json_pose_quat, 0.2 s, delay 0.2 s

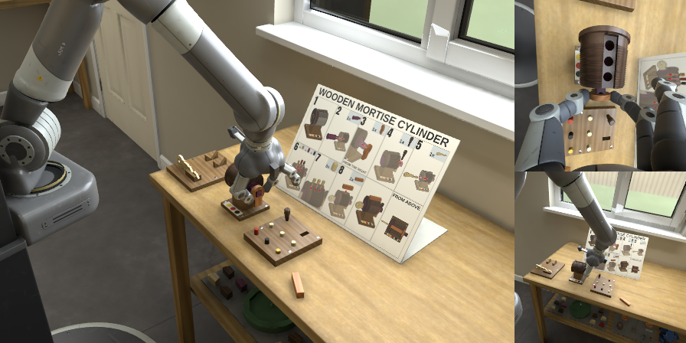R 451 -310 883, 25 22 -94, 95 -22 20, 32, tips 0 -30 176, 30 96 176, 0 26 178, -30 96 176. Camera -364 -1014 1597, 64 56 -52, 66 -75 0
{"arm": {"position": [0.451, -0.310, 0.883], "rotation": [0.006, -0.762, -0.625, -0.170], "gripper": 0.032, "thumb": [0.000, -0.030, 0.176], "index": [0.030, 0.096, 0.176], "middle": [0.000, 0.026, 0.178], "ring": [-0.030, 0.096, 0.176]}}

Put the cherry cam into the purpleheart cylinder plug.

{"arm": {"position": [0.453, -0.303, 0.883], "gripper": 0.031, "thumb": [0.000, -0.031, 0.176], "middle": [0.000, 0.027, 0.178]}}
